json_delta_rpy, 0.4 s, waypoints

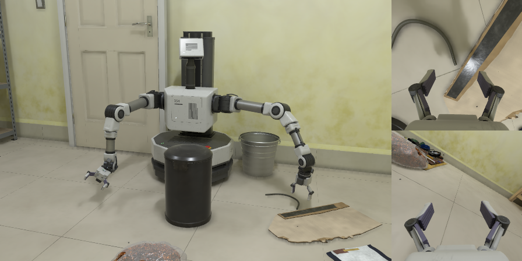R 716 -330 174, 99 11 -8, 14 -85 50, 96. L 351 735 88, -15 -5 -99, 45 89 -11, 88. Camera 2243 675 930, -93 -27 -25, -28 96 1

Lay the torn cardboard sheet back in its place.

{"right": {"position": {"x": 0.0, "y": 0.0, "z": -0.1}}, "left": {"position": {"x": 43.6, "y": 23.5, "z": -2.5}, "rotation": {"roll": 3.0, "pitch": -8.5, "yaw": -24.5}}}
